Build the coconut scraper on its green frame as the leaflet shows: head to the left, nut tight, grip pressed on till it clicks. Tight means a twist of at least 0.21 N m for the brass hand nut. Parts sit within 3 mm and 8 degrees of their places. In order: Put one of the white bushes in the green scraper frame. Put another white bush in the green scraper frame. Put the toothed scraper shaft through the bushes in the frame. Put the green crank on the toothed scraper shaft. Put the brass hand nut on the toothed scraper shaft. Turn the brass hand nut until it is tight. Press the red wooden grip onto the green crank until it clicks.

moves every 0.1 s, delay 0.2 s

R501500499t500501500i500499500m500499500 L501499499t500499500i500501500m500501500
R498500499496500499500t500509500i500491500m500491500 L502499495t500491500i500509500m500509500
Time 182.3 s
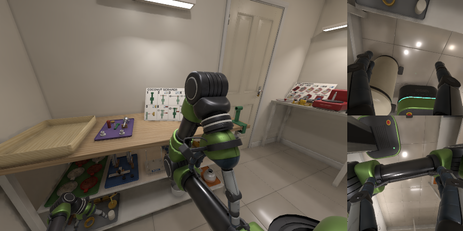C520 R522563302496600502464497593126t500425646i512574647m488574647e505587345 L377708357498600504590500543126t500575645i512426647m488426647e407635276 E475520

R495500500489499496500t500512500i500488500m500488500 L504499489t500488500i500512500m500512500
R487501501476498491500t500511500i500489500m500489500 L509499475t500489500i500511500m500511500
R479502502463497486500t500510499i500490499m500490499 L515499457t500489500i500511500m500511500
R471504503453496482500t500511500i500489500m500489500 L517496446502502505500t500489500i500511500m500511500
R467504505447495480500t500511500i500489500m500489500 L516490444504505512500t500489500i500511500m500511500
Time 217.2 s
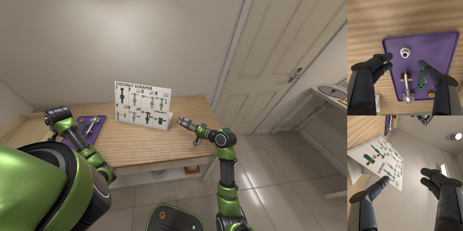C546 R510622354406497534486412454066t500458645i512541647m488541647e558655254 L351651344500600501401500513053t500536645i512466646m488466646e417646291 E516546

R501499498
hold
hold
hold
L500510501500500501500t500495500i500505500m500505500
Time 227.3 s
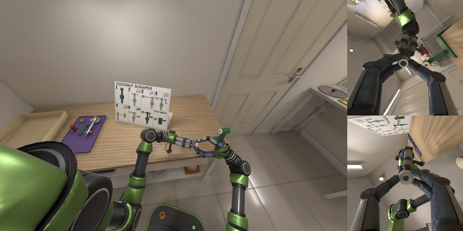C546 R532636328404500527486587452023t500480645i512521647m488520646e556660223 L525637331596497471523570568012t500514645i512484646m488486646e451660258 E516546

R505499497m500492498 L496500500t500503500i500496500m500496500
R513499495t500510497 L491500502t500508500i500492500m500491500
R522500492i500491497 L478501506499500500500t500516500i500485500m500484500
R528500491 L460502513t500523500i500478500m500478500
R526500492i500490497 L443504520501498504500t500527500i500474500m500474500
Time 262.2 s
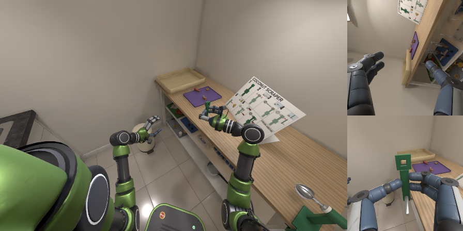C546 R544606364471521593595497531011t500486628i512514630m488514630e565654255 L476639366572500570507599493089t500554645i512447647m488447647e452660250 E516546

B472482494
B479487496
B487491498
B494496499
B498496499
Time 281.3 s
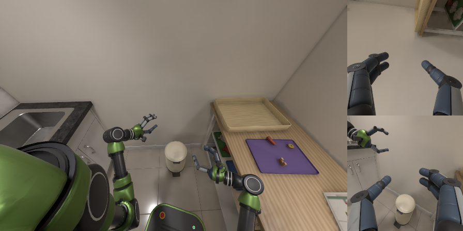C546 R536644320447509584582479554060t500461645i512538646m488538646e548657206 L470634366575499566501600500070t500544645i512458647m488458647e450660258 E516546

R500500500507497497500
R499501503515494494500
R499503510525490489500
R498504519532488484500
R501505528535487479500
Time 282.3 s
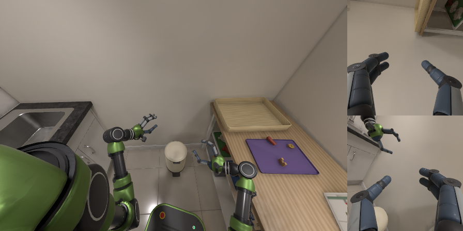C546 R539646335427487567549422538060t500461645i512538646m488538646e557660226 L470634366575499566501600500070t500544645i512458647m488458647e450660258 E516546

R562502536522496462500
R569501531518497463500
R574500524513498465500
R577499519510498466500
R578498514507498467500
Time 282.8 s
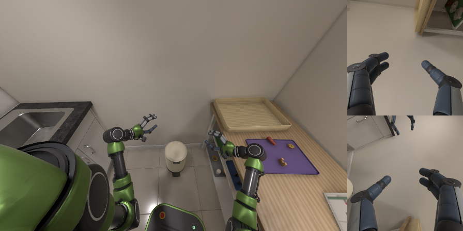C546 R559648349420503560506401513060t500461645i512538646m488538646e568657247 L470634366575499566501600500070t500544645i512458647m488458647e450660258 E516546

R579498510505498468500
R579498506502498470500
R579498504500498471500
R579497501499498471500
R579497500497497471500
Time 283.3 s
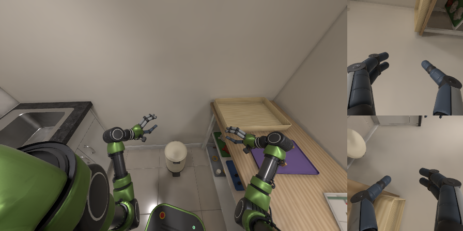C546 R594648355427535558459409503060t500461645i512538646m488538646e582650260 L470634366575499566501600500070t500544645i512458647m488458647e450660258 E516546

R578497498496496471500
R578497496495495472500
R577497495493493472500
R578498493492492472500
R577498493490491471500
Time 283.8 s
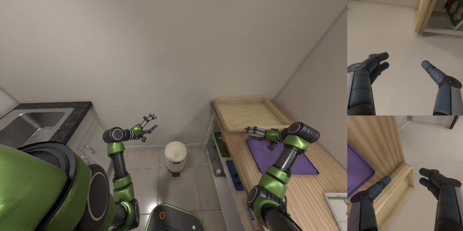C546 R623648354441561552430429503060t500461645i512538646m488538646e595640269 L470634366575499566501600500070t500544645i512458647m488458647e450660258 E516546

R577499491489490471500
R576499490488488471500
R576500489486486470500
R575501488484483469500
R573503488481481469500
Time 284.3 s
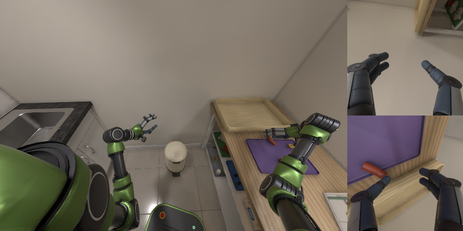C546 R655648351463586534408461499060t500461645i512538646m488538646e606629276 L470634366575499566501600500070t500544645i512458647m488458647e450660258 E516546

R567506488480480470500
R558509489481480474500
R541512492487485482500
R525513495493492490500
R511510498
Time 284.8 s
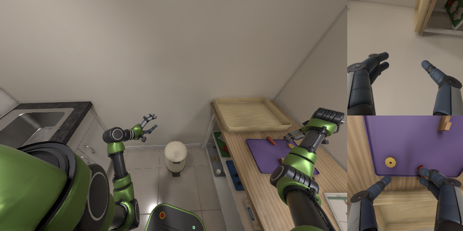C546 R684651346495600504403496478060t500461645i512538646m488538646e611619281 L470634366575499566501600500070t500544645i512458647m488458647e450660257 E516546

R503506499
hold
R498500499500500499500
hold
R499499499
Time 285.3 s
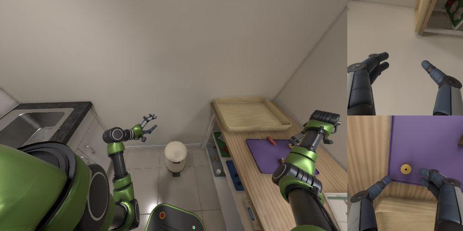C546 R689654345501600500404501474060t500461645i512538646m488538646e611619281 L470634366575499566501600500070t500544645i512458647m488458647e450660258 E516546

R499505499t500505500i500495500m500495500
R499515499
R499523499t500505500i500495500m500495500
R499525499t500505500i500495500m500495500
R499523499t500505500i500495500m500495500
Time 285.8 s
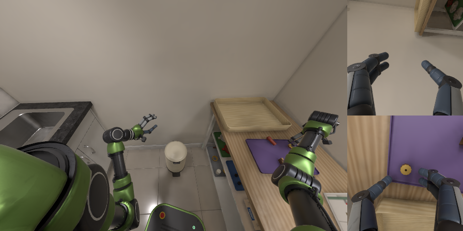C546 R689657345501600500404501474053t500465645i512534646m488534646e611620280 L470634366575499566501600500070t500544645i512458647m488458647e450660258 E516546

R499521499500500499500t500505500i500495500m500495500
R499516499t500505500i500495500m500495500
Rt500505500i500495500m500495500
Rt500505500i500495500m500495500
Rt500505500i500495500m500495500
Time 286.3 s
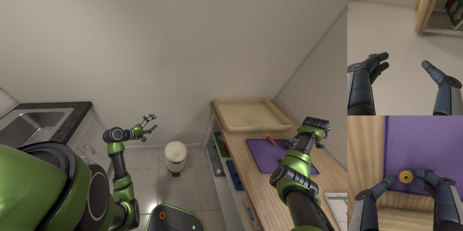C546 R689666345502600500404502474039t500472645i512527646m488528646e610622279 L470634366575499566501600500070t500544645i512458647m488458647e450660258 E516546

Rt500505500i500495500m500495500
R499499499t500505500i500495500m500495500
Rt500505500i500495500m500495500
Rt500499500i500501500m500495500
Rt500501500i500499500m500499500
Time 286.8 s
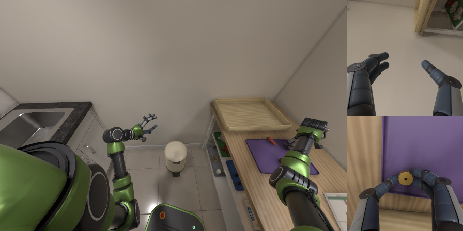C546 R689666345502600500404502474026t500478646i512522647m488521646e610622279 L470634366575499566501600500070t500544645i512458647m488458647e450660258 E516546

Rt500510497i500492498m500494498
Rt500519492i500485495m500488495
Rt500518493i500487496
Ri500486496m500488496
Ri500486495
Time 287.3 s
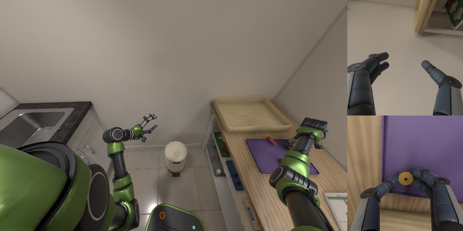C546 R689666345502600500404502474022t500481645i512521647m488519646e610622279 L470634366575499566501600500070t500544645i512458647m488458647e450660258 E516546

R499497499
R499495499
R499491499
R499487499
R499487500
R499490500
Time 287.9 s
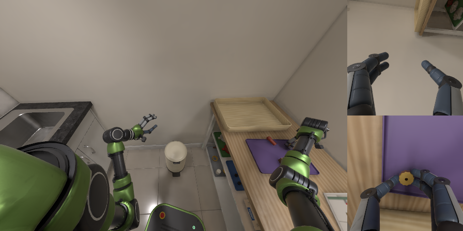C546 R689665345502600500404502473022t500481645i512521647m488519646e610622279 L470634366575499566501600500070t500544645i512458647m488458647e450660258 E516546

hold
R499497499
hold
hold
hold
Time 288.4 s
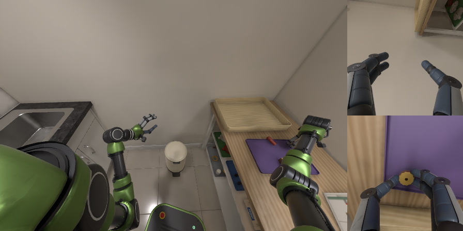C546 R689662345502600500404502473022t500481645i512521647m488519646e610622280 L470634366575499566501600500070t500544645i512458647m488458647e450660257 E516546

hold
R499498499
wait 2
R498492499
R497484500
R493468500
R486455501501499501500t500515495i500485495m500487495
R468451503505496502500
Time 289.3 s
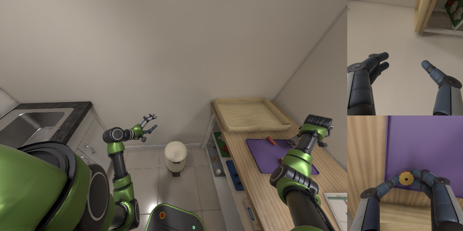C546 R688657345502600500404502474022t500481645i512521647m488519646e610621280 L470634366575499566501600500070t500544645i512458647m488458647e450660257 E516546

R450454504508492504500t500516494m500486495
R436462505511490505500t500519493i500483494m500485495
R429467505511489505500t500521491i500481493m500483494
R426472506512489505500t500522490m500482493
R424475506511489505500
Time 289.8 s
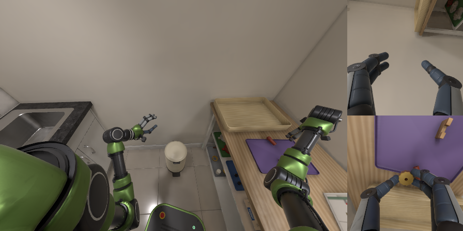C546 R670641347498599511406502465022t500481645i512520647m488519646e604628278 L470634366575499566501600500070t500544645i512458647m488458647e450660258 E516546

R424476506511489506500t500521491i500480492
R424477506511490506500
R424478506511490506500
R424478506511490505500
R423479507511489505500
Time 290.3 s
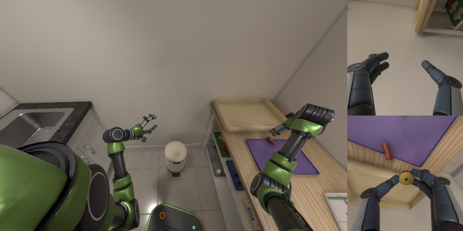C546 R636631350488596527413503451021t500481645i512520647m488519646e593637276 L470634366575499566501600500070t500544645i512458647m488458647e450660258 E516546

R423479507511489506500
R424479507511489506500
R424480506511489506500
R424480507512489506500
R424480507513488506500
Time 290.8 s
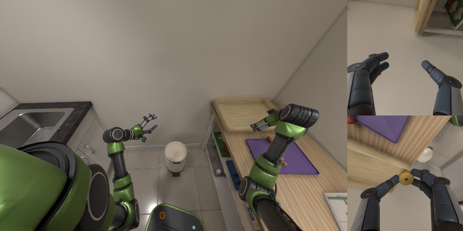C546 R609623353478590538420505440021t500481645i512520647m488519646e582642275 L470634366575499566501600500070t500544645i512458647m488458647e450660258 E516546

R424480507514487507500
R425480506515486507500
R429481506517484508500
R436483505519483508500
R453488503518483508500
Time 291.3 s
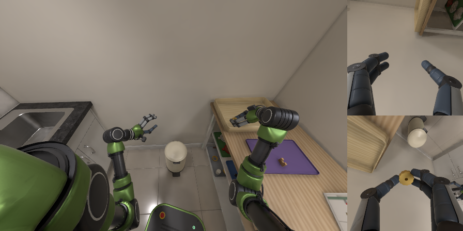C546 R578615357463579549431512428021t500481645i512520647m488519646e572646273 L470634366575499566501600500070t500544645i512458647m488458647e450660258 E516546

R470492501516486508500
R486496500511490506500
hold
hold
hold
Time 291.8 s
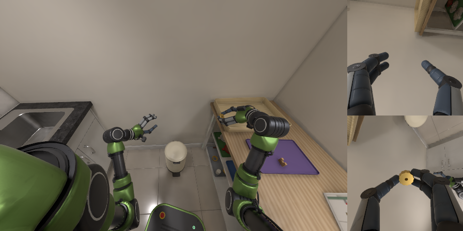C546 R565612358447565555443521420021t500481645i512520647m488519646e569650266 L470634366575499566501600500070t500544645i512458647m488458647e450660258 E516546

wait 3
R501500498
hold
hold
R500500499
hold
hold
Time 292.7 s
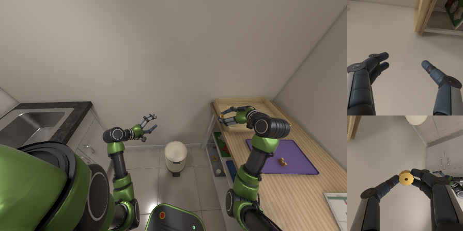C546 R565612358447564555444521420021t500481645i512520647m488519646e570650266 L470634366575499566501600500070t500544645i512458647m488458647e450660258 E516546

B498500499
B492499495
B482497490
B472495484
B462494479
B454493474
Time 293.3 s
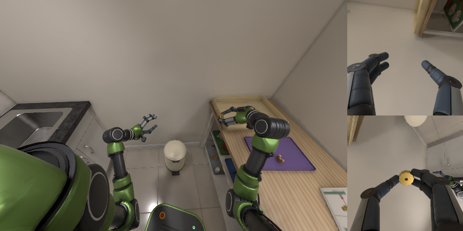C546 R565612357447565555444521420021t500481645i512520647m488519646e569650267 L470634365575499566501600500070t500544645i512458647m488458647e450660258 E516546

B447493470
B442492467
B437491464
R500499499 B433491462
B430491460
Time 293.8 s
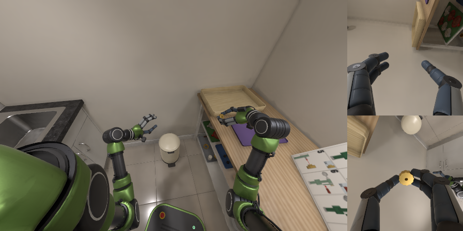C546 R565612358447564555444521420021t500481645i512520647m488519646e569650270 L470634365575499566501600500070t500544645i512458647m488458647e450660260 E516546

B429491460
B429491460
B431491461
Rt500520492 B434491463
B439491466
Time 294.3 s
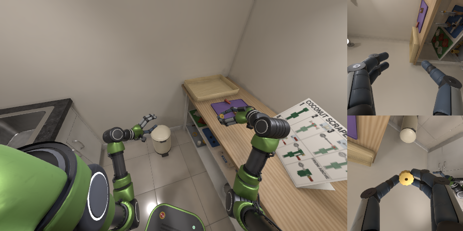C546 R565612358447564555444521420021t500481645i512520647m488519646e570650266 L470633366575499566501600500070t500544645i512458647m488458647e450660258 E516546

B445492469
B452493472
B460494477
B469495482
B478497487
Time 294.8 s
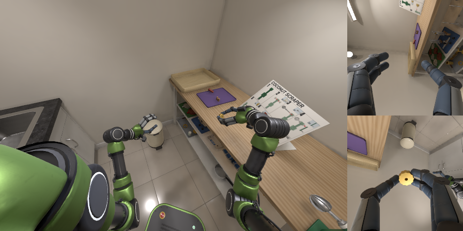C546 R565612359447564555444522420022t500481645i512520647m488519646e570650267 L470633366575499566501600500070t500544645i512458647m488458647e450660259 E516546

B487498493
B495498497
B498494497
B496486493
B492477489
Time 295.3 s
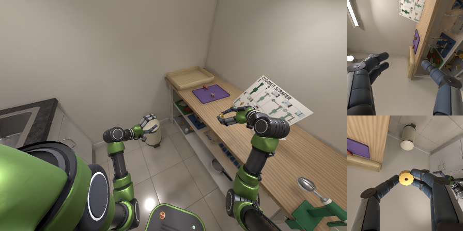C546 R566612358447564555444521420022t500481645i512520647m488519646e570650266 L470634366575499566501600500070t500544645i512458647m488458647e451660258 E516546

B489469485
B486462481
B483455477
B480449475
B479444472
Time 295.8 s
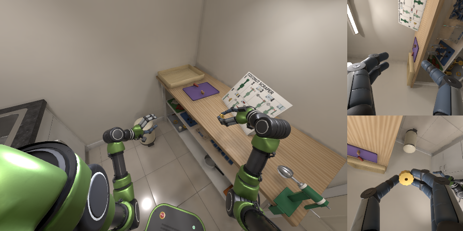C546 R566612358447564555444521420022t500481645i512520647m488519646e570650265 L470634365575499566501600500070t500544645i512458647m488458647e451660257 E516546

B477440470
B476437468
B474434467
B474432465
B474432465
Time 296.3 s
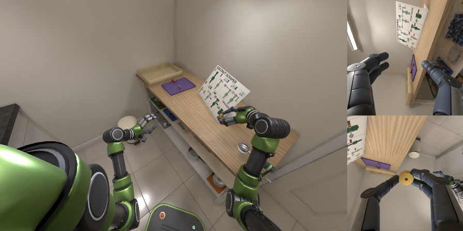C546 R565612358447564555444521420022t500481645i512520647m488519646e566650268 L470634366575499566501600500070t500544645i512458647m488458647e447660259 E516546

B474433466
B474434467
B475436467
B477439469
B479444472
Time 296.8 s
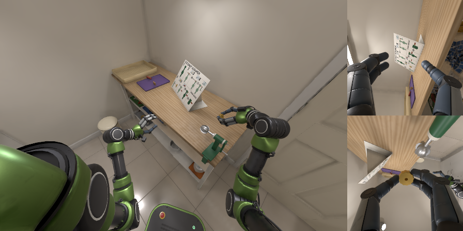C546 R565612358447564555444521420022t500481645i512520647m488519646e569650266 L470634366575499566501600500070t500544645i512458647m488458647e450660258 E516546

B481449474
B483455477
B485462481
B488469485
R497499500500500499500 B492476488
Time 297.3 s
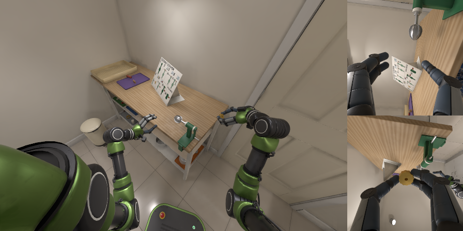C546 R565612358446564555444521420022t500481645i512520647m488519646e567650268 L469633366575499566501600500070t500544645i512458647m488458647e447660259 E516546

B495484492
hold
hold
hold
Ri500479491m500481492
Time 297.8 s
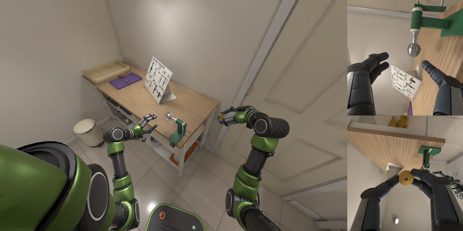C546 R565612359447564555444522420022t500481645i512520647m488519646e569650266 L469634366575499566501600500070t500544645i512458647m488458647e449660258 E516546

hold
hold
hold
hold
hold
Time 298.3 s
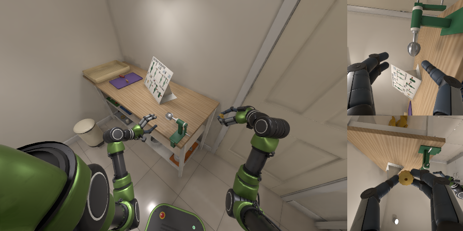C546 R565612358447565555444522420021t500481645i512520646m488518646e569650266 L470634366575499566501600500070t500544645i512458647m488458647e450660258 E516546

R499494499 L505503501499497500500t500506500i500493500m500493500
R496491498501500502500 L512508504498493500500t500510500i500489500m500489500
R484500495504499510500 L527517512497488500500
R469517491508498520500 L538523520496486500500i500495500
R458536489511498526500 L537520522497489500500m500498500
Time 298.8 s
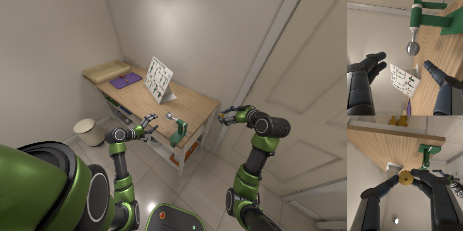C546 R564610358445563556443521420021t500481645i512520646m488518646e570650266 L473636368571501571501600498086t500552645i512449647m488449647e451660255 E516546

R452548488512498529500 L528512518498493500500
R450555489512498529500 L515505511
R448558491512498529500
R448555496512498529500
R450548501512498528500 L501500500
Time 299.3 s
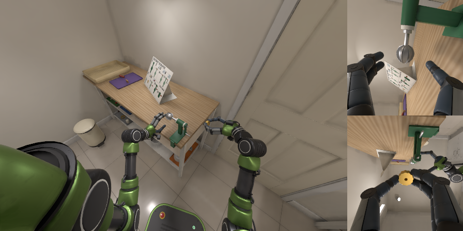C546 R544628355425529560440511421021t500481645i512520646m488518646e559659236 L483641375563503577501600495090t500554645i512447647m488447647e451660255 E516546

R461533505509499520500
R474519507
R486507506
hold
hold
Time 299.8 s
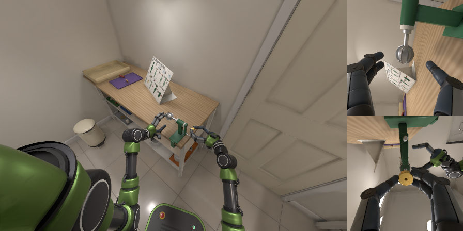C546 R529640356420503560440504420021t500481645i512520646m488518646e557660225 L484642375563503577501600495090t500554645i512447647m488447647e451660255 E516546

hold
hold
L506499507501500501500t500494500i500505500m500505500
L513499515502500502500
L517499520502500503500i500505500
L517500519t500495500i500505500m500505500
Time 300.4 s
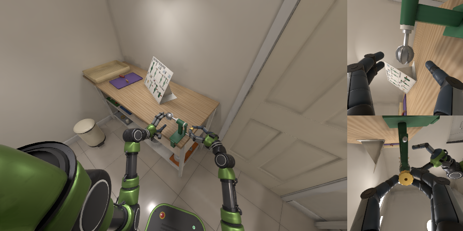C546 R529641357420503560440505420021t500481645i512520646m488518646e557660225 L485641377563503577501600496083t500550645i512451647m488450647e451660257 E516546

L515500517501500501500t500495500i500505500m500505500
L513500514t500495500i500505500m500505500
L509499509t500495500i500505500m500505500
Lt500495500i500505500m500505500
R500499499 Lt500495500i500505500m500505500
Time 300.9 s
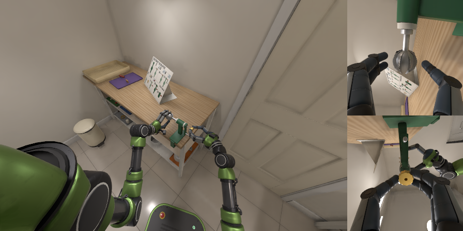C546 R529641357420503560440505420021t500481645i512520646m488518646e557660225 L491642384563503577499600497069t500543645i512457647m488457647e451660264 E516546

Lt500495500i500505500m500505500
Lt500495500i500505500m500505500
Lt500495500i500505500m500505500
Lt500495500i500505500m500505500
Lt500495500i500505500m500505500
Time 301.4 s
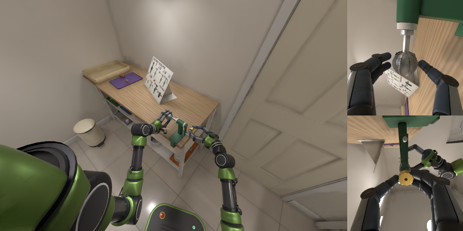C546 R529641357420503560440505420021t500481645i512520646m488518646e557660225 L491642385563503577499600497055t500536645i512464647m488464647e451659264 E516546

Lt500495500i500505500m500505500
Lt500500501i500505500m500505500
Lt500501500i500501500m500505500
Lm500505500
Lt500494498i500504499m500503499
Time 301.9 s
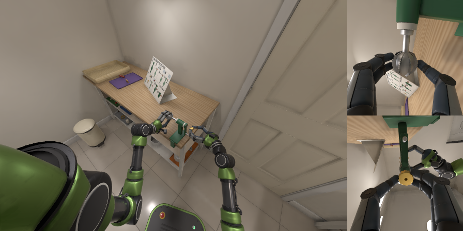C546 R529641357420503560440505420021t500481645i512520646m488518646e557660225 L491642385563503577499600497047t500534646i512469647m488470647e451659264 E516546

Lt500483495i500512497m500510497
L501498499502500499500t500474492i500519495m500517495
L501497498503500498500t500473491i500521494m500520494
L501496498503500498500t500475492
Lm500520494
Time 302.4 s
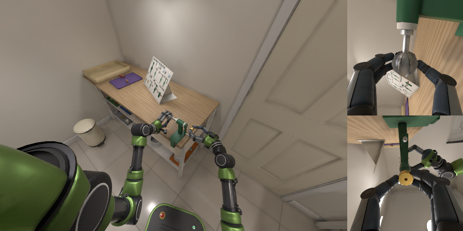C546 R529641357420503560440504420021t500481645i512520646m488518646e557660225 L492642384563501578499600499043t500530644i512470646m488471646e451660263 E516546

hold
hold
hold
hold
R498498501500501500500i500480492m500482493
R496496504500502500500
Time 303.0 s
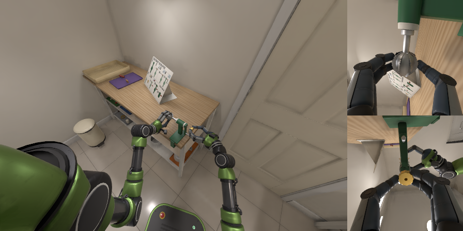C546 R529641357420503560440505420021t500481645i512520646m488518646e557660225 L492641384563499578500600501043t500531644i512470646m488471646e451660263 E516546

R494496505
R493497506
R493499505
R493500505
hold
